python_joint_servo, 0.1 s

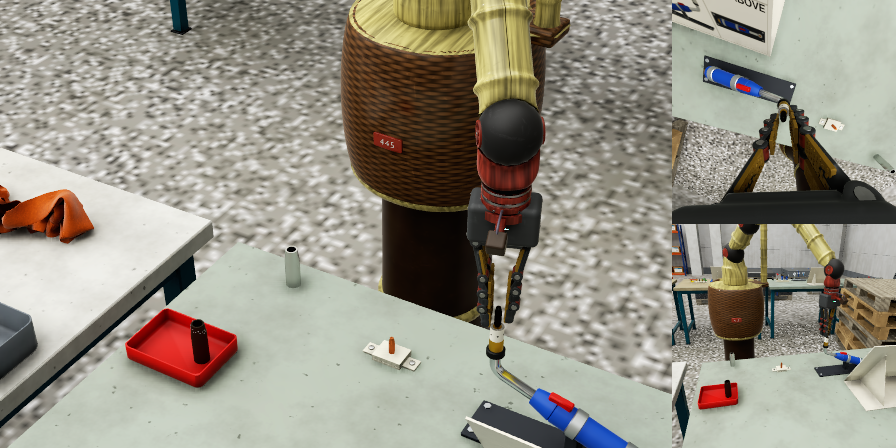R joints -37 45 16 74 0 46 -165, 595 428 223, 0 1 -100, 37 -93 0, 17. Torso joints 455. Base. Camera 1686 933 1209, -67 -47 -58, -56 83 -3
arm.servo_j([-0.646, 0.777, 0.271, 1.286, 0.006, 0.796, -2.883])
arm.gripper.move(0.017)
torso.move(0.455)
base.move(0.000, 0.000, 0.000)

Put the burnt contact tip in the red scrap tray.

arm.servo_j([-0.646, 0.777, 0.271, 1.286, 0.005, 0.795, -2.882])
arm.gripper.move(0.019)
